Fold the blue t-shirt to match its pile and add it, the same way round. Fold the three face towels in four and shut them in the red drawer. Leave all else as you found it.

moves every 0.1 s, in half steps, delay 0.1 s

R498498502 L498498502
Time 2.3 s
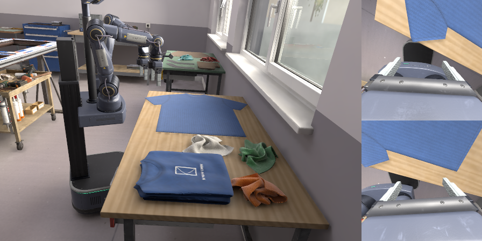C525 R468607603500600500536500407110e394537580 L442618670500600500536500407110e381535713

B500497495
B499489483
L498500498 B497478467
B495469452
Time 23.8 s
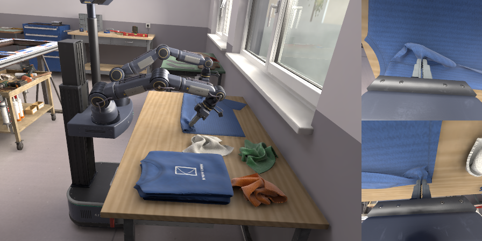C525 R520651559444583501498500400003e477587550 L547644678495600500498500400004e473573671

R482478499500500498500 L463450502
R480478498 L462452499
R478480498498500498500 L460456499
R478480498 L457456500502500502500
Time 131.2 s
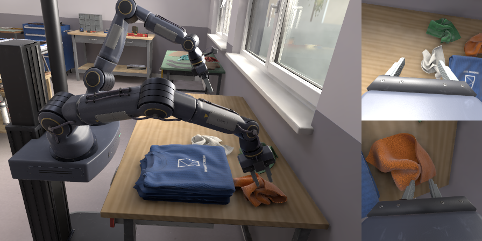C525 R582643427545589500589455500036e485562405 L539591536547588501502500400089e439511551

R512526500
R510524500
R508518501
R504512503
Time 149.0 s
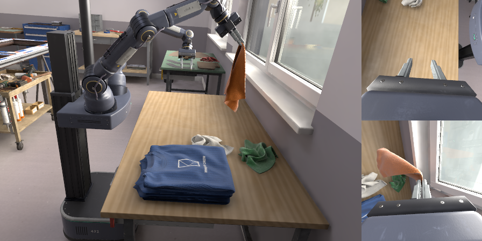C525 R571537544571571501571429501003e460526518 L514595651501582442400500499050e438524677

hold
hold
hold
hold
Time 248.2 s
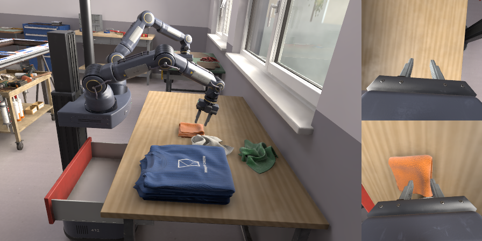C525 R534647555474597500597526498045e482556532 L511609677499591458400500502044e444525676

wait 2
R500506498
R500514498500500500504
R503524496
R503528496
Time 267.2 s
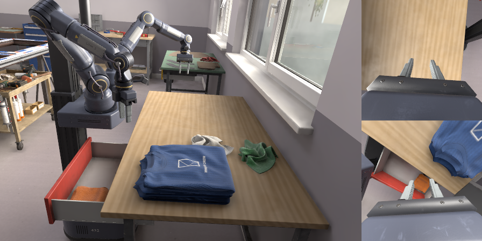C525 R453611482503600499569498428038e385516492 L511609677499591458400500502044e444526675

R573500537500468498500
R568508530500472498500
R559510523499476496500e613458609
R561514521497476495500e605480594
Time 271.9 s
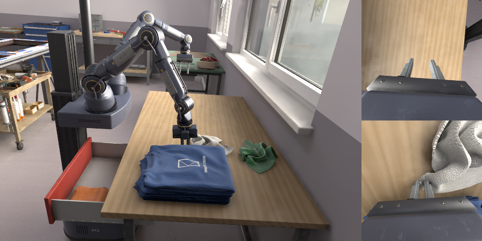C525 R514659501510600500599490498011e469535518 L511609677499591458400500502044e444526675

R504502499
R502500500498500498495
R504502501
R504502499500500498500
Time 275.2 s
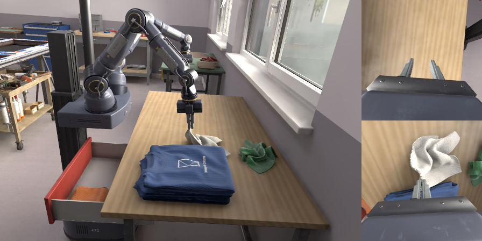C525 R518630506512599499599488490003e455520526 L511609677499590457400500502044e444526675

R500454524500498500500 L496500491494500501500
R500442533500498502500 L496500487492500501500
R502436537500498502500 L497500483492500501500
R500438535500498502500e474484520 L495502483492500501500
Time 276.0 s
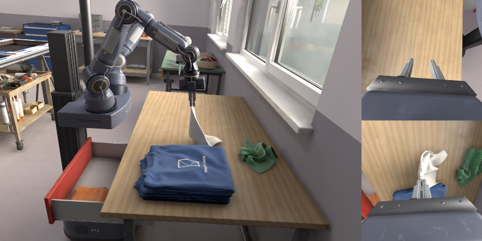C525 R519606520511599499599489494003e444512532 L510610671499585448400500502044e444526677

R498442536500498502500 L496500479490500500500
R496442536 L496500477492500501500
R493440537498498502500 L496500475492500499500
R491440537496498501500 L497500473490500498500
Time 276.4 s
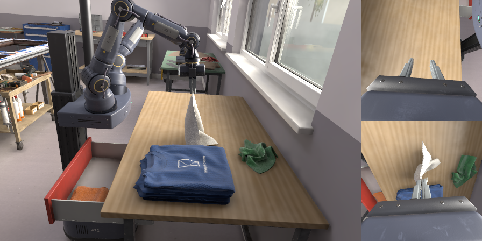C525 R518593528510599499599490495003e438510534 L510610666499581442400500502044e444527677

R491438539496498501500e484494522 L495498473490500500500
R491436539496498501500 L495500471490500500500
R491438539495500503500 L495500469490500500500
R489438539495500503500 L496500465490500500500
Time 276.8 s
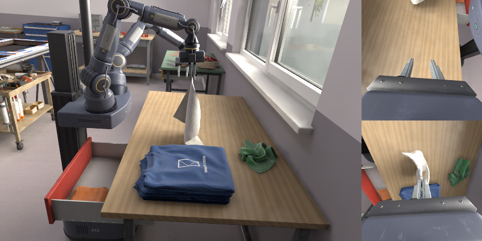C525 R517578538509599495600491496003e434508538 L509610659499576435400500502044e444527678

R489442539496498501500 L498500465490500500500
R489448537496498501500 L496500465490500500500
R489454539495498503500 L496500465490500500500
R489464537495498503500 L496500465490500498500
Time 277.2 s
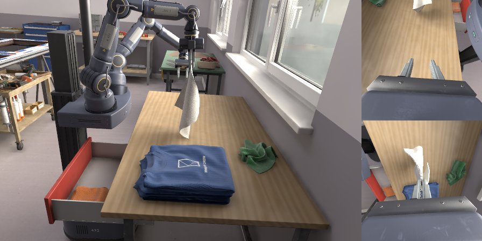C525 R515567546508599492600492498003e432508541 L509611653498571430400500502044e444528678

R489472537496500501500 L494502464490500498500
R490480535496500501500 L494502464490498500500
R489486537493500503500 L495504462488500500500
R489488537493500503500e506510534 L495504460488500500500
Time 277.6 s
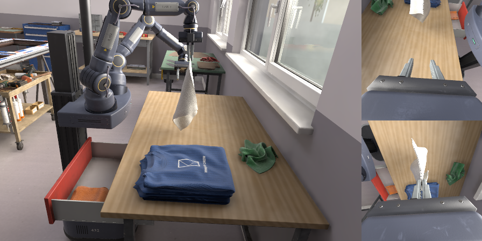C525 R513562555506599488600494498003e433509546 L508612644499565424400500502044e445529679

R489492537495500503500e506510534 L495506460488500500500
R490492533495500503500 L493506460488500500500
R494494523495500503500 L494506464490500500500
R493498515495500503500 L495504469492500501500
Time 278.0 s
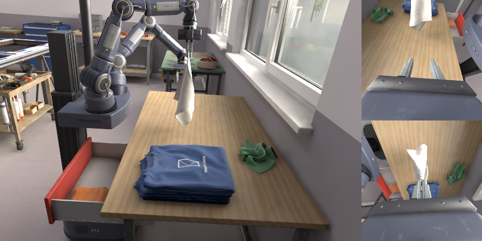C525 R512560562504599484600496498003e434510551 L507613637498558419400500502044e446530679

R495504507 L497504473492500499500
R495508503 L497504473494500499497
R498516502 L496506475496500501500
R498524502 L498506477496500501500e511506496
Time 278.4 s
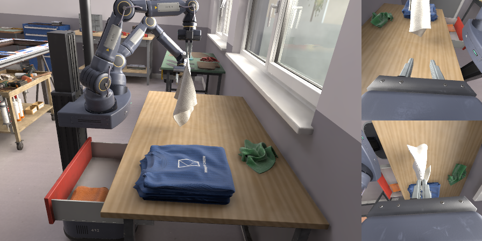C525 R512562564503598482600497498003e434511554 L506615631498554416400500502044e447532680

R498528502 L499504482494500499500e511506496
R498532500 L497504483494500499500
R498528500 L498502487
R498522498 L499502492498500500500
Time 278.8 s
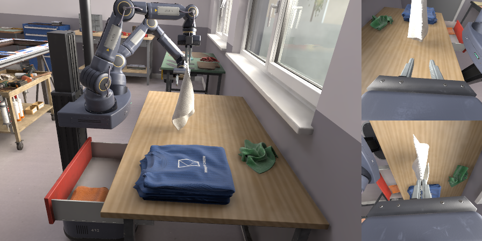C525 R512568565503598482600497499003e434511554 L506616628498551414400500502041e449533679

R496510497 L499500494
hold
hold
hold
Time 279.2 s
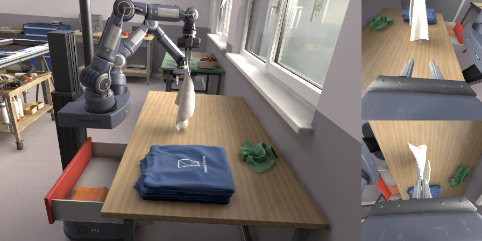C525 R512570565503598482600497499003e434511554 L507616627498550413400500502041e450533679

hold
hold
hold
hold
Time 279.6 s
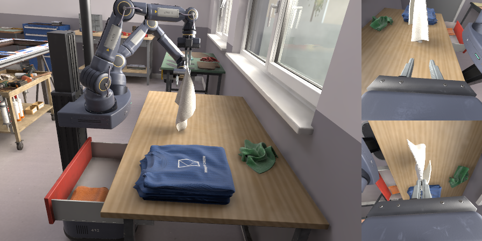C525 R512570565503598482600497499003e434511554 L507616627498550413400500502041e450533679

hold
hold
hold
hold
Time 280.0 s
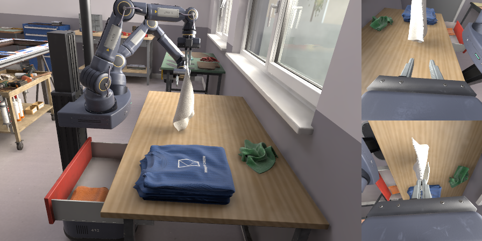C525 R512570565503598482600497499003e434511554 L507616627498550413400500502041e450533679

hold
hold
hold
hold
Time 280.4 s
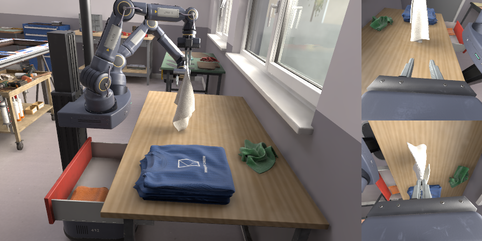C525 R512570565503598482600497499003e434511554 L507616627498550413400500502041e450533679

hold
hold
hold
hold
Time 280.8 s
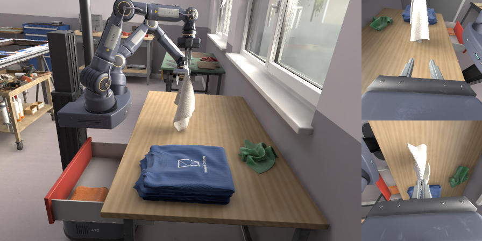C525 R512570565503598482600497499003e434511554 L507616627498550413400500502041e450533679

hold
hold
hold
hold
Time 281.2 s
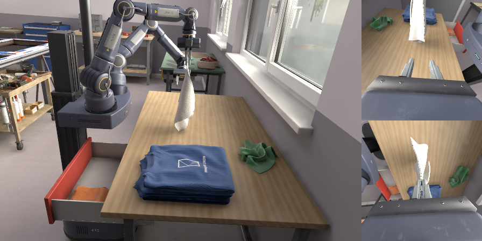C525 R512570565503598482600497499003e434511554 L507616627498550413400500502041e450533679

hold
hold
hold
hold
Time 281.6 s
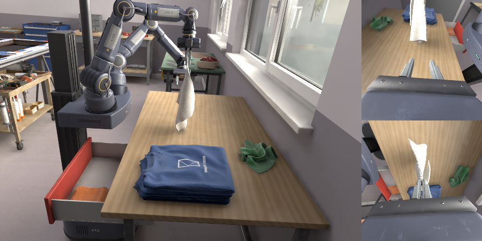C525 R512570565503598482600497499003e434511554 L507616627498550413400500502041e450533679

hold
hold
hold
hold
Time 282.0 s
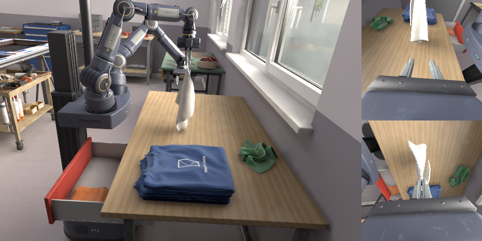C525 R512570565503598482600497499003e434511554 L507616627498550413400500502041e450533679

hold
hold
hold
hold
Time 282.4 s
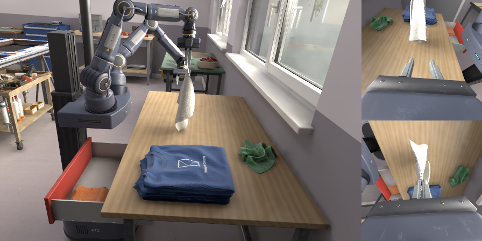C525 R512570565503598482600497499003e434511554 L507616627498550413400500502041e450533679

hold
hold
hold
hold
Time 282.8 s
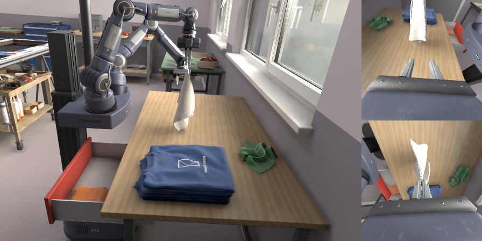C525 R512570565503598482600497499003e434511554 L507616627498550413400500502041e450533679

hold
hold
hold
hold
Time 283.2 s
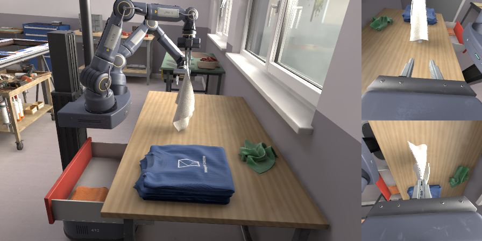C525 R512570565503598482600497499003e434511554 L507616627498550413400500502041e450533679

hold
hold
hold
hold
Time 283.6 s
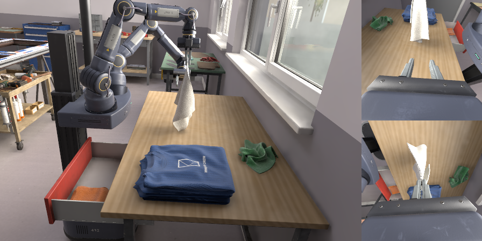C525 R512570565503598482600497499003e434511554 L507616627498550413400500502041e450533679

hold
hold
hold
hold
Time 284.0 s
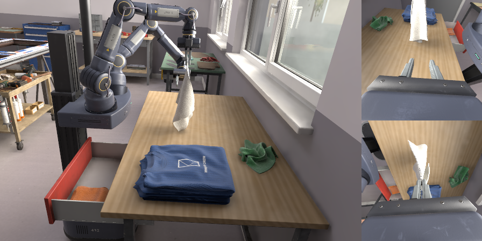C525 R512570565503598482600497499003e434511554 L507616627498550413400500502041e450533679

hold
hold
hold
hold
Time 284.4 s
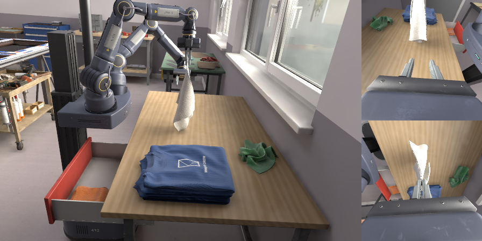C525 R512570565503598482600497499003e434511554 L507616627498550413400500502041e450533679

hold
hold
hold
hold
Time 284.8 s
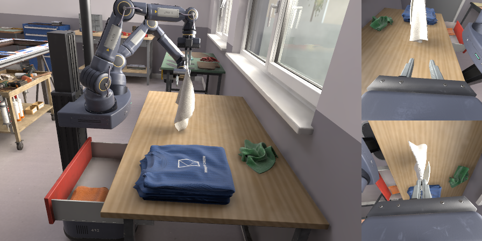C525 R512570565503598482600497499003e434511554 L507616627498550413400500502041e450533679

hold
hold
hold
hold
